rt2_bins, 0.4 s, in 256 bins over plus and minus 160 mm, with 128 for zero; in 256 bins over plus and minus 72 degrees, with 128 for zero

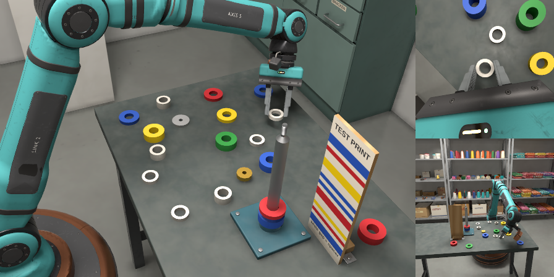R 787 -116 50, -29 -34 -89, -77 64 0, 39. Camera 119 -851 812, 39 64 -66, 85 -52 1

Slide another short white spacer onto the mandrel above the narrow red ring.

0 94 87 181 128 128 128 188
